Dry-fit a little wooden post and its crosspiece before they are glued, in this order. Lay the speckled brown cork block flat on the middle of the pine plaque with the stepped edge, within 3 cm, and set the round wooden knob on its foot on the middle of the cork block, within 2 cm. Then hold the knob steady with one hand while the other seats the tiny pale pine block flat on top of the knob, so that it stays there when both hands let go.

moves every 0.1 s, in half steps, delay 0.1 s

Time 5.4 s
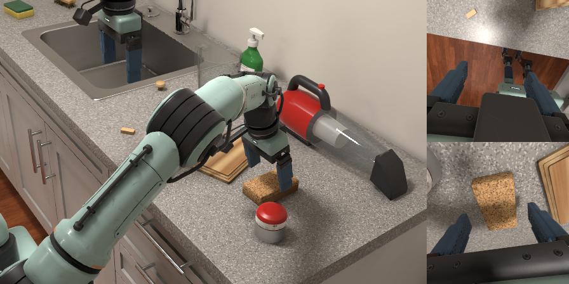C534 R543687502521596516439500579091e500611427 L462642526500600500560500420094e398587488

R504522504
R509542508
R511554508
R510546507
R507528504
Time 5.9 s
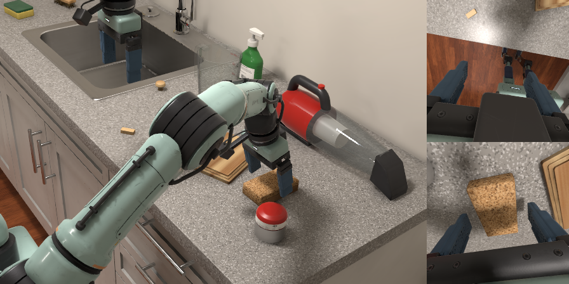C534 R544694503521596516439500579091e501615429 L462642526500600500560500420094e398587488

R501512501
hold
hold
R500500500500502500465
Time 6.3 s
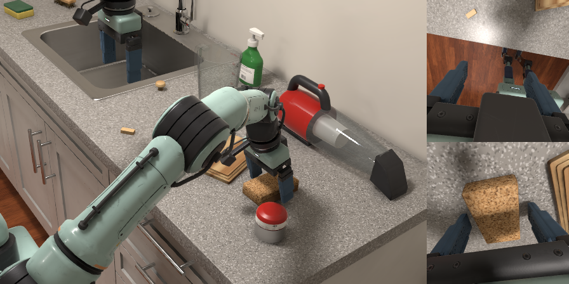C534 R544696503521596516439500579091e502616430 L462642526500600500560500420094e398587488

hold
hold
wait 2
R500500500500498500492
hold
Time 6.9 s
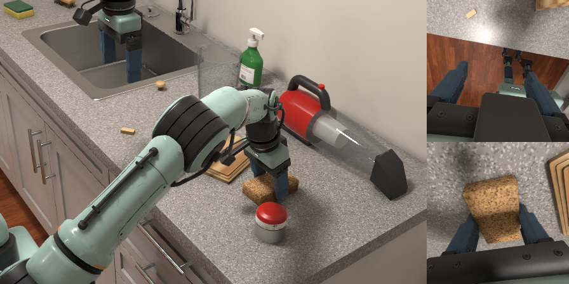C534 R544696503521596516440500580061e502616430 L462642526500600500560500420094e398587488

hold
hold
R494468497 L504516527503500497495
R487438502 L508532555504502493487
R466422529501490501500 L514550586507502487500
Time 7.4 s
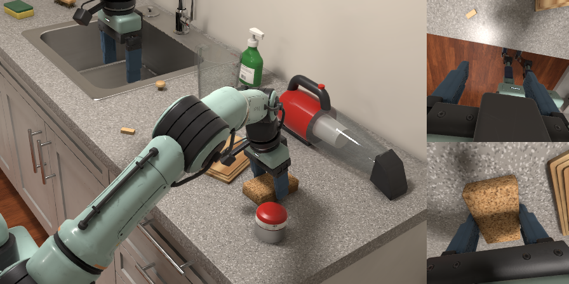C534 R544694503521596516439500580061e501614429 L462643528501600501560500420081e399587489

R447430563499480501500 L517558603510504484491
R432448593499470501500 L518564613511504483500
R425460608500466500500 L519566617511504483492
R422472611500462500500 L519566617511502483500
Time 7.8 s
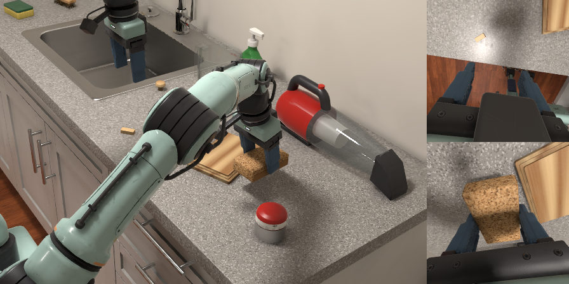C534 R535682514518597518430500572061e496616436 L465653546510599506558499419064e404590495

R426484607501464499500 L519564617511502483492
R446512578500474500500 L518564616514504483500
R467538548 L519566617514504483494
R486538520 L519566617514504483500
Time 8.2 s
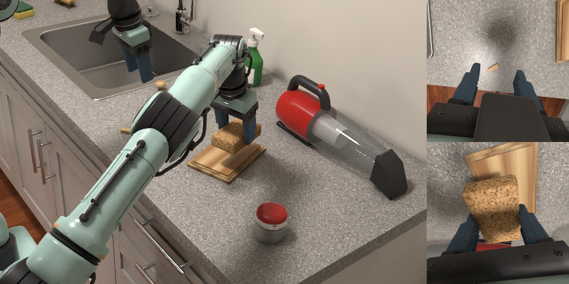C534 R523681530515597521418500557061e490626448 L468664566519597512557499418050e410597504

L521564616511502483500
L518564616511502483500
L518564616513504481500
L518564616514504483500
